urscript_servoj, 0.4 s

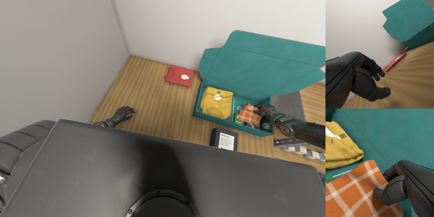R joints 73 74 -132 75 73 23 21, 468 -502 873, 28 5 -96, 94 17 29, 0, tips 14 38 101, 16 50 105, 3 48 105, -11 45 102, -23 46 92. L joints -44 41 -5 107 -10 26 37, 309 238 874, 54 -40 -74, -65 37 -67, 23, tips 13 -21 105, 18 -57 106, 3 -57 105, -11 -58 102, -24 -59 92. Torso joints 844. Base. Camera 110 10 1491, 40 7 -91, 18 -98 0
servoj([1.2824, 1.2887, -2.3075, 1.3173, 1.2758, 0.4000, 0.3617]) # right
rq_move(255) # right
set_thumb([0.014, 0.038, 0.101]) # right
set_index([0.016, 0.050, 0.105]) # right
set_middle([0.003, 0.048, 0.105]) # right
set_ring([-0.011, 0.045, 0.102]) # right
set_little([-0.023, 0.046, 0.092]) # right
servoj([-0.7595, 0.7212, -0.0791, 1.8711, -0.1659, 0.4514, 0.6391]) # left
rq_move(181) # left
set_thumb([0.013, -0.021, 0.105]) # left
set_index([0.018, -0.057, 0.106]) # left
set_middle([0.003, -0.057, 0.105]) # left
set_ring([-0.011, -0.058, 0.102]) # left
set_little([-0.024, -0.059, 0.092]) # left
set_torso([0.844])
set_base([0.000, 0.000, 0.0000])

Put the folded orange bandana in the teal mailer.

servoj([1.1365, 1.1510, -2.1858, 1.0962, 1.1677, 0.4364, 0.5403]) # right
set_thumb([0.016, 0.053, 0.093]) # right
set_index([0.017, 0.037, 0.100]) # right
set_middle([0.003, 0.042, 0.102]) # right
servoj([-0.7589, 0.7208, -0.0795, 1.8702, -0.1660, 0.4520, 0.6388]) # left
set_thumb([0.012, -0.021, 0.105]) # left
set_little([-0.023, -0.058, 0.092]) # left
